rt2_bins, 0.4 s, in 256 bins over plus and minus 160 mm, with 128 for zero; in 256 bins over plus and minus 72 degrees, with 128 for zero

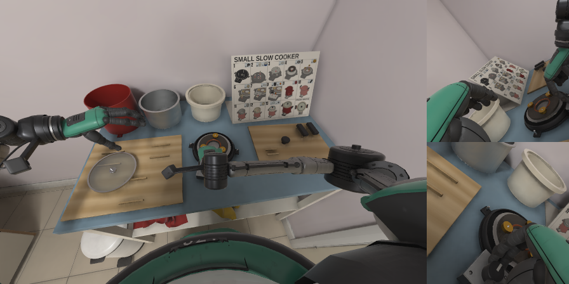R 347 -26 55, 3 2 -100, 100 -4 3, 18, tips 15 30 124, 24 63 125, 5 63 125, -10 43 56, -22 42 51. L 418 191 189, 18 -54 -82, -26 78 -57, 96, tips 15 12 123, 21 -106 124, 4 -106 125, -13 -107 122, -27 -101 104. Base. Head -9 48. Camera 102 -12 515, 61 -10 -79, -16 -99 1

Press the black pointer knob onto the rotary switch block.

0 127 128 127 128 128 128 243 126 107 138 130 140 132 128 139 133 128 128 128 128 128 128 134 130 143 128 129 134 45 128 116 129 128 139 129 128 136 128 128 136 128 129 137 133 128 128 128 128 128
